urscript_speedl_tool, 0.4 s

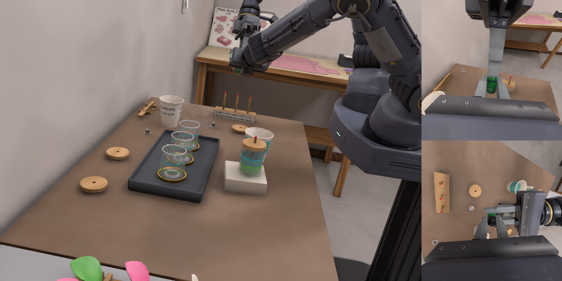R 129 222 1235, -5 88 -47, 16 -46 -87, 18. L 126 255 1223, -14 46 88, 99 11 10, 19. Base. Camera 462, 5 39 92, 99 -12 0

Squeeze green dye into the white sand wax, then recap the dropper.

speedl(in_tool([-0.002, 0.000, -0.001, -0.01, -0.01, -1.17]), a=5) # right
rq_move(232) # right
speedl(in_tool([0.006, 0.000, -0.002, -0.20, 0.00, -0.01]), a=5) # left
rq_move(223) # left
set_base([0.000, 0.000, 0.000])
